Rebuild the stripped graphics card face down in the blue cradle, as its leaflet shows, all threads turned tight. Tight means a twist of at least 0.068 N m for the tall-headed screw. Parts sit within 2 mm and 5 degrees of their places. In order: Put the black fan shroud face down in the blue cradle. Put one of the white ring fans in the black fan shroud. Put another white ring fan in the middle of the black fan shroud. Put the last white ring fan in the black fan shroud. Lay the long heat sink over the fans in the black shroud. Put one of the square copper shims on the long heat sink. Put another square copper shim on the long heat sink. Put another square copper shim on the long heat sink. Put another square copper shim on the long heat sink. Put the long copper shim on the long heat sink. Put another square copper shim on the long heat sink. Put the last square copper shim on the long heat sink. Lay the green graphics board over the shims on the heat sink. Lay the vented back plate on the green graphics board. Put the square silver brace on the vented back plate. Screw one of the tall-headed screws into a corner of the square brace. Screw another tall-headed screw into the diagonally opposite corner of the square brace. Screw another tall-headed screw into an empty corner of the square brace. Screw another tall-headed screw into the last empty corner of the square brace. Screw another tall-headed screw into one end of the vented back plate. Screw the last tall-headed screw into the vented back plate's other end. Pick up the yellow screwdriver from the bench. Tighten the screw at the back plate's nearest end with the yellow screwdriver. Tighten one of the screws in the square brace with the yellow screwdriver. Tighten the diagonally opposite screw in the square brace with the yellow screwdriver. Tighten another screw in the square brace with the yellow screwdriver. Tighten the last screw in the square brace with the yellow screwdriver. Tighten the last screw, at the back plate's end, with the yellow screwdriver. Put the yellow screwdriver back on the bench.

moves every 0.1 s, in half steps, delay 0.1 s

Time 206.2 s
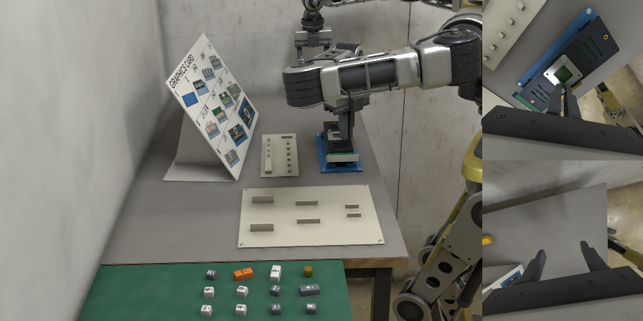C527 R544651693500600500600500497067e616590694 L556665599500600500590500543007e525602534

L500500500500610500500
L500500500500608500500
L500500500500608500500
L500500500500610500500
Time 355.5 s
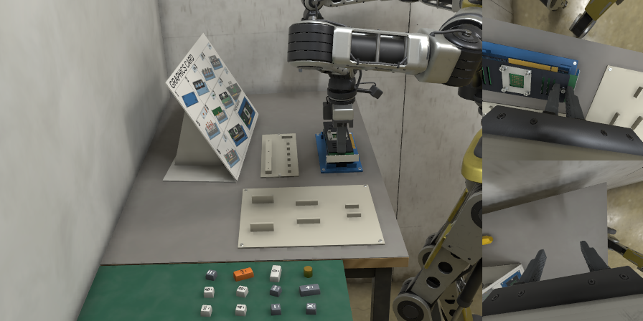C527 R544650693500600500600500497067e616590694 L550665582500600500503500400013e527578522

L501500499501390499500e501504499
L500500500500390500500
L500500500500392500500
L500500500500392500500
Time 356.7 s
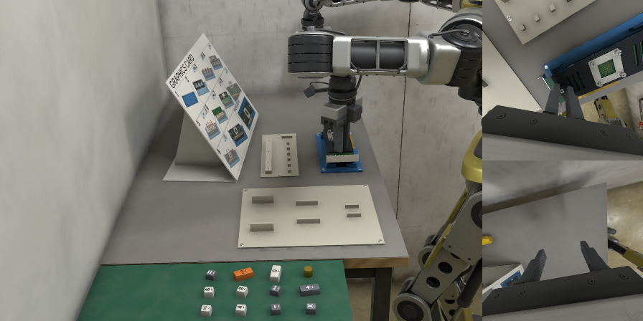C527 R544651693500600500600500497067e616591694 L550665582499600500567500574013e527583520

L500500500500390500500
L500500500501392499500e500504494
L500500500501392499500
L500500500500390500500
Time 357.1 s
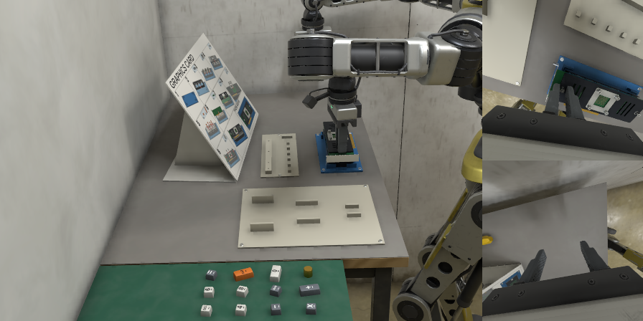C527 R544651693500600500600500497067e616591694 L550665582500600500491500600013e527584519

L500500500500398500500e500504500
L500500500500436500500
hold
hold
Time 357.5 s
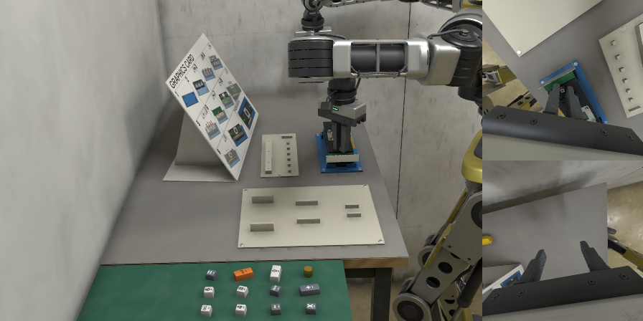C527 R544651693500600500600500497067e616591694 L550665582500600500429500570013e527585519

hold
L500500500500546500487
L500500500500592500500
L499500501500608500500e500492503
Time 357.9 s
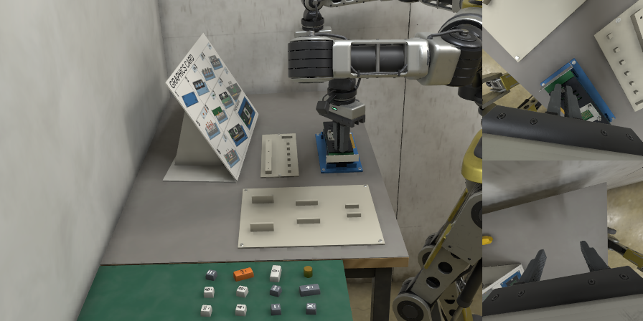C527 R544651693500600500600500497067e616591694 L550665582500600500447500585008e527585519

L499500501500608500500
L499500501500608500500
L499500501500610500500e500490503
L499500501501610501500
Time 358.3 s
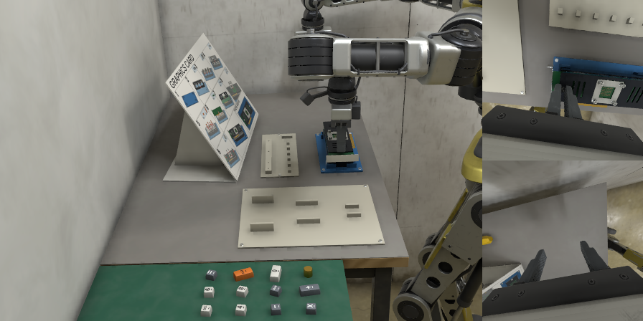C527 R544651693500600500600500497067e616590694 L550665582501600500526500597008e527584519

L499500501500608503500
L499500501499608501500e500492506
L499500501500610500500
L499500501500610500500e500492500
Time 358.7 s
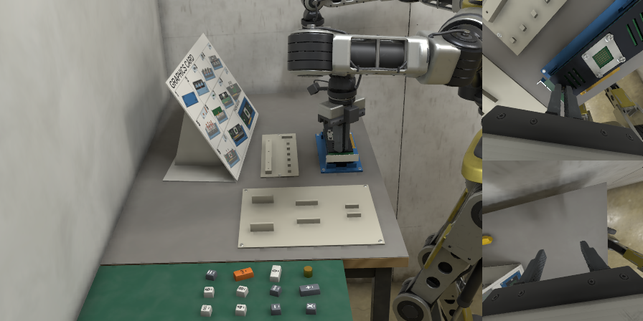C527 R544651693500600500600500497067e616591694 L550665582500600499589500546008e527582520

L500500503501610501500
L501500501500608500500e500492503
L501500501500608500500
L501500501500610500500
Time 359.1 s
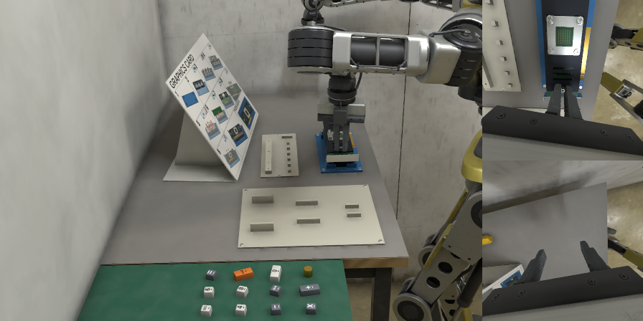C527 R544651693500600500600500497067e616590694 L550665582500600500597500477008e527580521

L501500501500610500500e500492500
L501500501500610500500
L501500501500608500500
L501500501500608500500e501492504
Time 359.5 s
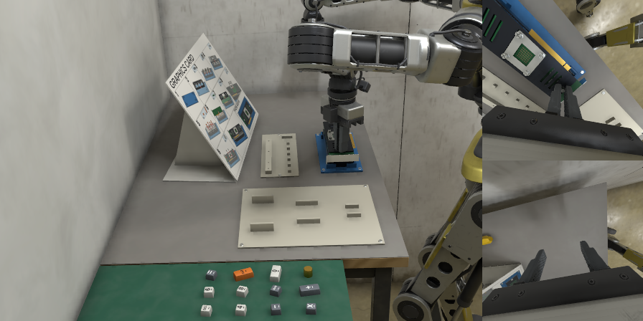C527 R544651693500600500600500497067e616590694 L550665582499600500539500408008e527579521

L501500501500610500500
L500500500500610500500
L500500500499608499500e500494500
L500500500500608500500
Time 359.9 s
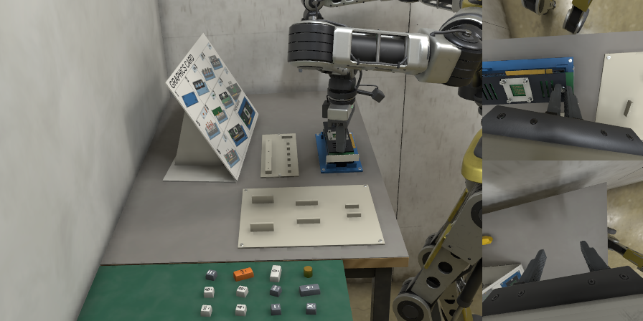C527 R544651693500600500600500497067e616591694 L550665582500600501459501409008e527578521

L500500500499610501500e500492503
L500500500499610501500
L500500500499602501500
L499500499500564500500e501494501
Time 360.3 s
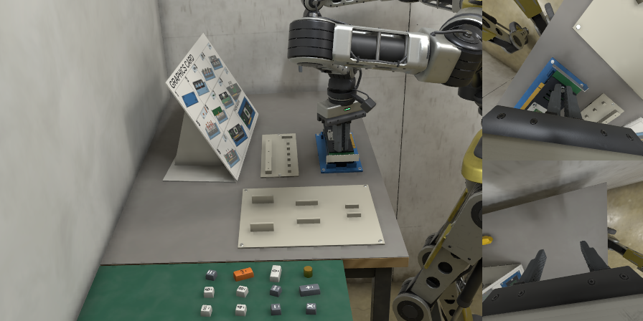C527 R544651693500600500600500497067e616591694 L550665583500600500406500467008e527577522

hold
hold
hold
L500500500500500500510
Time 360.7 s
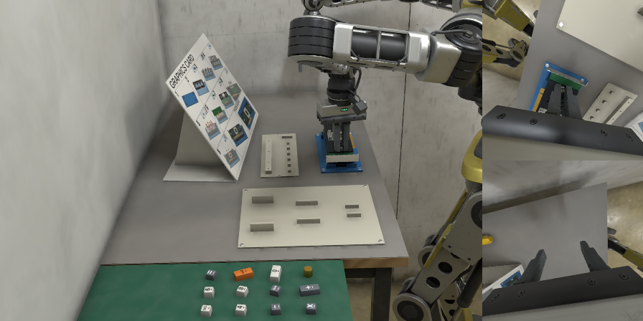C527 R544651693500600500600500497067e616591694 L550665582500600500401500485008e527576522

L500500500500500500505
hold
hold
L500500500500476500500
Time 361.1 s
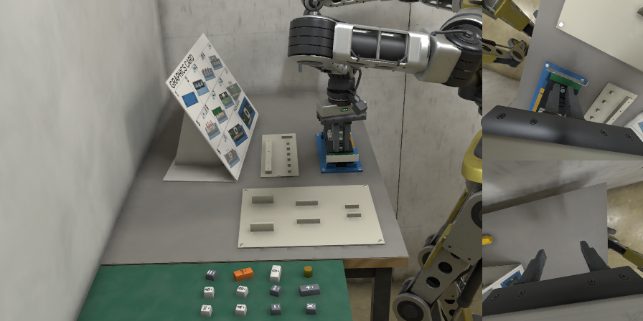C527 R544651693500600500600500497067e616591694 L550665582500600500401500485013e527576522

L500500500500432500500
L500500500500402500500
L500500500500392500500e500502503
L500500500500390500500
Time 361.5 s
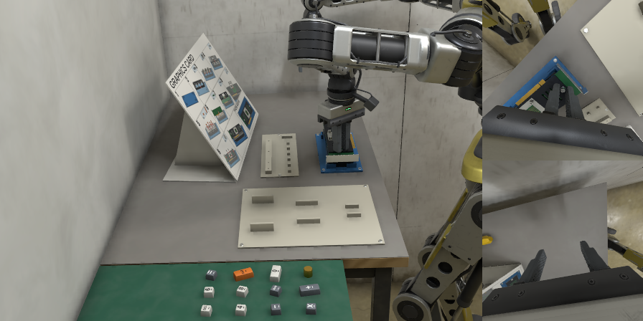C527 R544651693500600500600500497067e616591694 L550665582500600500423500437013e527578522

L500500500500390500500
L500500500500390500500e499504496
L500500500501392499500
L500500500501392499500
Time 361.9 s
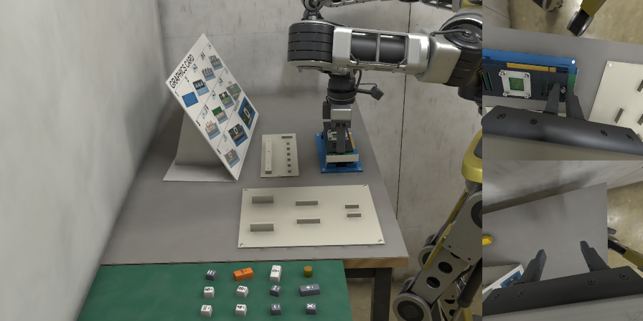C527 R544651693500600500600500497067e616591694 L550665582500600500494500400013e527578522

L500500500500390500500e500502503
L500500500500390500500
L500500500500392500500
L501500499500392500500e499504496
